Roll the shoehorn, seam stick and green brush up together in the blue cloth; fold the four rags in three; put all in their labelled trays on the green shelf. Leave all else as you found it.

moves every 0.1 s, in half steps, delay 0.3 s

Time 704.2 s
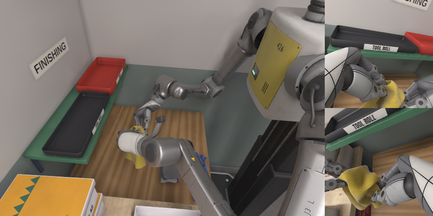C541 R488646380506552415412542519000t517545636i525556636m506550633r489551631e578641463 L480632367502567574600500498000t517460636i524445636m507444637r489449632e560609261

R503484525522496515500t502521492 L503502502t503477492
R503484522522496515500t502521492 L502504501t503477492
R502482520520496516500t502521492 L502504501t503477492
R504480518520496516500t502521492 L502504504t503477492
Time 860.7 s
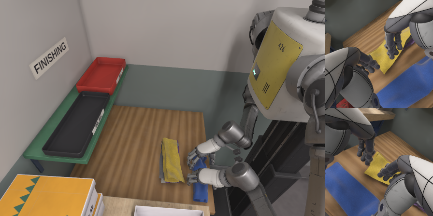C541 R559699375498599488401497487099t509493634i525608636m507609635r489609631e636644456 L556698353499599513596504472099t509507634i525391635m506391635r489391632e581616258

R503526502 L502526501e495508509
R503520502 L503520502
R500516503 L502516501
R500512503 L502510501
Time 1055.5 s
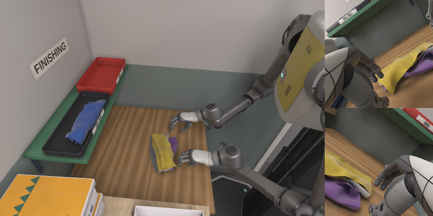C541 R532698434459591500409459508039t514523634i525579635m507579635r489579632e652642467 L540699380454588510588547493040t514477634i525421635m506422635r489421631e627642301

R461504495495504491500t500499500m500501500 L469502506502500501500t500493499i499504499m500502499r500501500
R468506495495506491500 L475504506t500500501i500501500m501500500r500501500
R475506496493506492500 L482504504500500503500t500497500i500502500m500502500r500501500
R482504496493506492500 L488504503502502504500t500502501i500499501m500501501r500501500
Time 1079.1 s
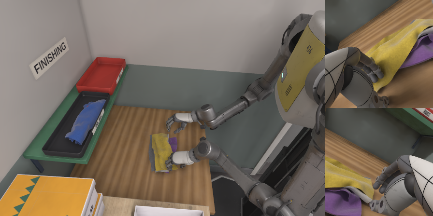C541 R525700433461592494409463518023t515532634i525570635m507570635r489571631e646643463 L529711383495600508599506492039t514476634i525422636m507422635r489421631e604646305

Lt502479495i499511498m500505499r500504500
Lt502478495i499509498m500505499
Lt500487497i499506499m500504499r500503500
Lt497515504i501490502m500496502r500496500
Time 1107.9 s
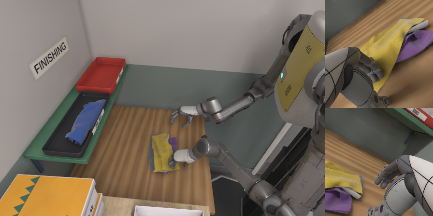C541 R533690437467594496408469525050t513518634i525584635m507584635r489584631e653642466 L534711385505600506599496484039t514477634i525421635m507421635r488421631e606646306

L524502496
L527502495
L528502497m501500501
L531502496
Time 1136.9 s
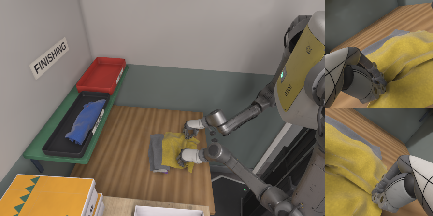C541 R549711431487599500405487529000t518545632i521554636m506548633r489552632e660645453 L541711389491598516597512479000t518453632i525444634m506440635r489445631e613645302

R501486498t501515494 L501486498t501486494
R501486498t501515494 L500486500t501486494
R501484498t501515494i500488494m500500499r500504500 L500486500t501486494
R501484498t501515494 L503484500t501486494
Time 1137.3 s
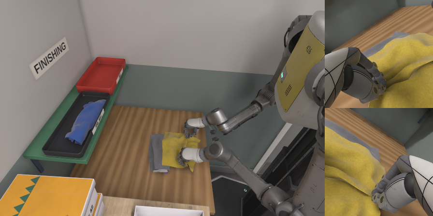C541 R549708431487599500405487528000t518545632i521554636m506548633r489552632e660644455 L541708389491598516597512479000t518452632i525443634m506441635r489446631e613645301

R503488500t501514495i500489495m499500500 L503488500t501486494
Rt501504498i501494497m499502501 L501494498t501486494
Rt499495501i501498500m500504502 Lt501486494
Lt501486494
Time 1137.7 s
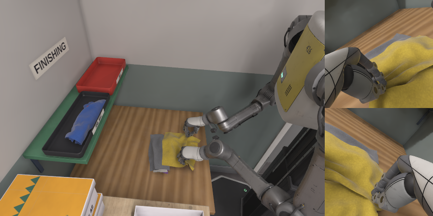C541 R549705431487599500405487529000t518546632i523555635m507549633r489554632e660644455 L541705389491598516597512479000t518452632i525443634m506441635r489446631e613645301

Ri500498499 Lt501486494
R500498497i500500499m500503500r500501500 L503500500502500501500t501486494
R498498496500500497500i500503500m500504500r500502500 L503500500503500500500t501486494
R498500493t499496501i501509501m500508501r500507500 L501500498504500498500t501486494
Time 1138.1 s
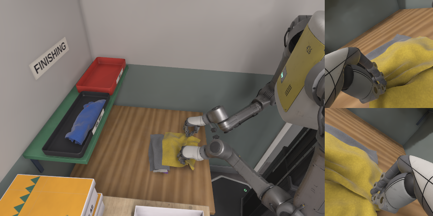C541 R549705431487599500405487529000t517543633i525555636m506552634r489555632e660644455 L541705389491598516597512479000t518452632i525443634m506441635r489446631e613645300

R498500493500500497500t500498501i500506501m500505501r500505500 L500502497506502499500t501486494
R499500494500500497500t499496501i500507500m500506500r500506500 L501502498506502499500t501486494
R499498494498500496500t500499501i500502500m500502500r500502500 L501500498506500499500t501486494
R499500494t499497500i500503499m500504500r500504500 L501500498t501486494
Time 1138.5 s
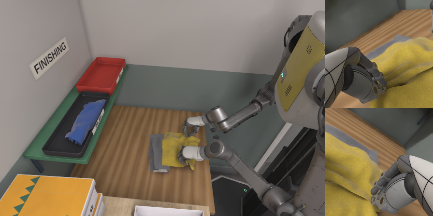C541 R548705430488599500405488529001t517541633i525558636m506558635r489558632e659644455 L541705389492598518597512479000t518452632i525443634m506441635r489446631e613645300

R499500494500500497500t500499500i500500499m500501500r500501500 L501502498504500498500t501486494
R498500496500500497500t499497500i500503500m500504500r500504500 L501502498506502499500t501486494
R498500496500500497500t500499500i500501500m500501500r500501500 L500500497506502499500t501486494
R500500497498500496500t499496500i500504500m500504500r500504500 L502502497t501486494
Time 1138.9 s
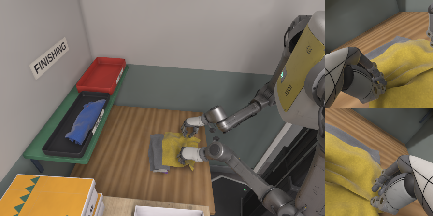C541 R548705429490600499405491529010t516538634i525564636m506563635r489564632e658645455 L541705389492597521597512479000t518452632i525443634m506441635r489446631e614644299

R500500497t500499500i500501500m500501500r500500499 L501500498504500498500t501486494
R500500497500500497500t499497500i500504500m500503500r500503500 L503500500t501486494
R500502497500500497500t500499500i500501500m500501500r500501500 L503500500503500500500t501486494
R500502497500500497500t499496500i500504500m500504500r500504500 L503500500t501486494
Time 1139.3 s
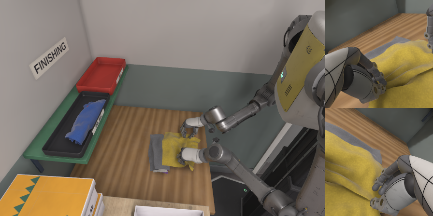C541 R548705428493600498404493529015t516535634i525566635m506566635r489567632e656645455 L541706389493597524597512478000t518452632i525443634m506441635r489446631e613644298

R501502498500500497500t500499500i500501500m500501500r500501500 Lt501486494
R501502498498500496500t499497500i500503500m500503500r500504500 Lt501486494
R501502498t499494500i500506500m500506500r500506500 Lt501486494
R501504498500500497500t499491500i500509500m500509500r500509500 Lt501486494
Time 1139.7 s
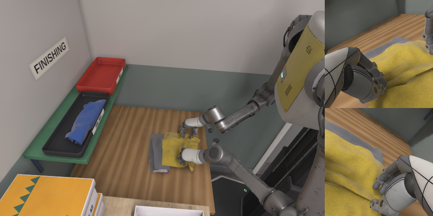C541 R547706428495600498404496529021t516532634i525569635m506569635r489569631e655645454 L541706389494596526597512478000t518452632i525443634m506441635r489446631e614644297

R501506498t498490500i500511500m500511500r500510500 Lt501486494
R500510500t499491499i500509500m500509500r500509500 Lt501486494
R502516501t499494500 Lt501486494
R502518501 Lt501486494
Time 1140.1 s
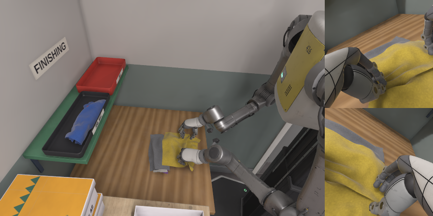C541 R547707428497600497404498529034t514526634i525576635m506576635r488576631e654645454 L541706389494596526597512478000t518452632i525443634m506441635r489446631e614644297

R501520498t500499500 Lt501486494
R501514498 Lt501486494
Lt501486494
Lt501486494
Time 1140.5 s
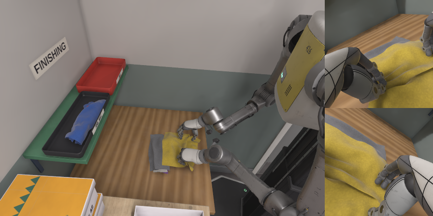C541 R547710428497600497404498529052t513517634i525585635m506585635r488585631e654645454 L541706389494596526597512478000t518452632i525443634m506441635r489446631e614644297

L500498500t501486494
Rt500501500m500499500r500499500 Lt501486494
R503502500t500503500i500499500r500496500 Lt501486494
Rt501511499i499494500m500497500r500494500e501498506 Lt501486494
R503502500500500503500t501519497i499490499m500495499 Lt501486494
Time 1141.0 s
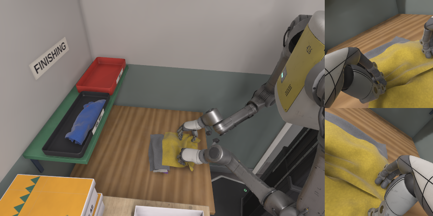C541 R547712428498600497404498529052t513516634i525585635m506585635r488585631e653646453 L541706389494596526597512478000t518452632i525443634m506441635r489446631e613644297

Rt502522496i499488499m500493499r500497500 Lt501486494
Rt501517496i499490498m500493499r500496500 Lt501486494
Rt500511497i500492498m500493499r500494500 Lt501486494
Rt499506499i500494499m500493499r500493500 Lt501486494
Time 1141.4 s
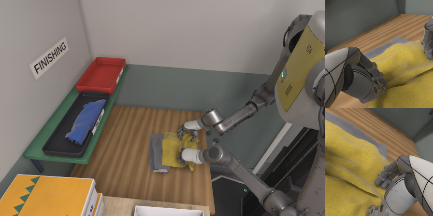C541 R547712428497600497404498529038t515526633i524579635m506582635r488580631e653645454 L541706389494596526597512478000t518452632i525443634m506441635r489446631e613644297

R503498500500500503500t499503500m500495500r500494500 Lt501486494
Rt499502500i500497500m500496500r500495500 Lt501486494
Rt498500501m500497500r500496500 Lt501486494
Rt498499501r500496500 Lt501486494
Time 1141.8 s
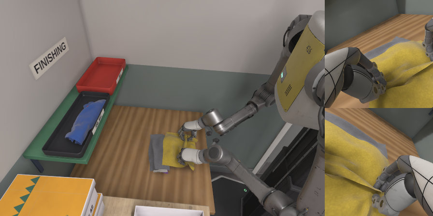C541 R547712428496600497404497529011t518543629i524567633m506573634r489573631e653645454 L541706389494596526597512479000t518452632i525443634m506441635r489446631e613644297

R500500500502500501500t498497502i500501501m500499501 Lt501486494
Rt499503499i500498500m500498500r500498500 Lt501486494
R503498500500500503500t499504499i500497500m500497500r500498500 Lt501486494
Rt500510497i500494499m500496499r500498500 Lt501486494
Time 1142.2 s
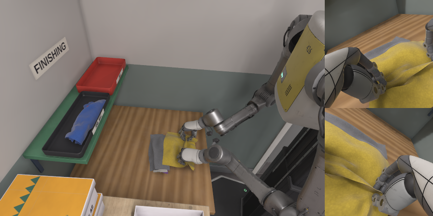C541 R547712428495600497404496529007t518543631i524564633m506569634r489568631e654645454 L541706389494596526597512479000t518452632i525443634m506441635r489446631e614644297

Rt500507498r500498500 Lt501486494
R501500498t499504499m500497500r500498500 Lt501486494
Rt499500501i500498500m500499501r500498500 Lt501486494
Rt498497502i500500501r500498500 Lt501486494
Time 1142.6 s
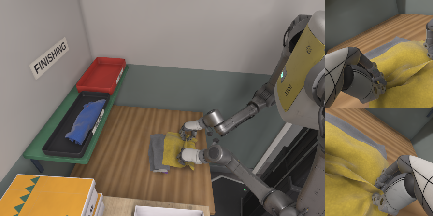C541 R547712428494600498404495529002t518546630i524562633m506566634r489565631e655645453 L541706389494596526597512478000t518452632i525443634m506441635r489446631e613644297

Rt498496502r500497500 Lt501486494
Rt499495502r500497500 Lt501486494
Rt499496501 Lt501486494
Rt499496501i500501500 Lt501486494
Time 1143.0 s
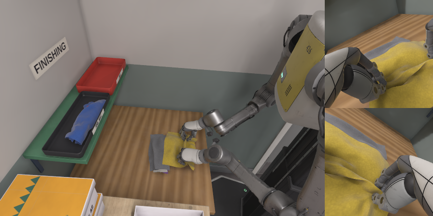C541 R547712428494600498404495529002t518545632i524562634m506564634r489562631e655645453 L541706389494596526597512478000t518452632i525443634m506441635r489446631e613644297

Rt499496501r500499500 Lt501486494
Rt499499500i500499500m500499500 Lt501486494
R503500500500500503500t500506498i500495499m500497500 Lt501486494
Rt501513495i499491497m500495498 Lt501486494
R503498500499500504500t501515494i499492497 Lt501486494
R502498501499500504500t501513495m500496498 Lt501486494
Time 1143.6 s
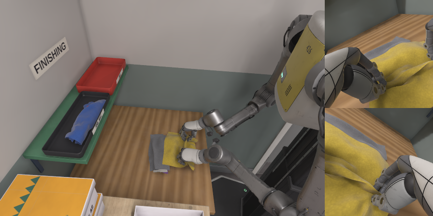C541 R547712428494600498404495529005t517542633i524563634m506564634r489559632e654645453 L541706389494596526597512479000t518452632i525443634m506441635r489446631e613644297

R502498501499500504500t501513495 Lt501486494
Rt501513495i499492497r500499500 Lt501486494
Rt501513495m500496499 Lt501486494
Rt501513495 Lt501486494
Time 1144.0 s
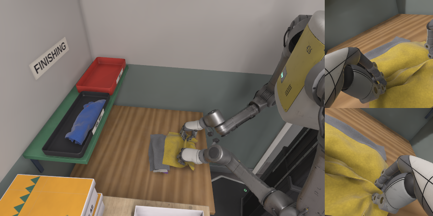C541 R547712428492600497404493529000t518545632i524560634m506562634r489559632e656645453 L541706389494596526597512479000t518452632i525443634m506441635r489446631e613644297

Rt501513495 Lt501486494
Rt501513495i498491497m499495498r500499500 Lt501486494
Rt501513495 Lt501486494
Rt501513495 Lt501486494
Rt501514494 Lt501486494
R501498498t501514494 Lt501486494
R501490498502502501500t501514494 L501496498t501486494
R501482498503502502500t501514494 L501494498502502501500t501486494
R500478500t501514494i499490496 L501490498t501486494e492498491
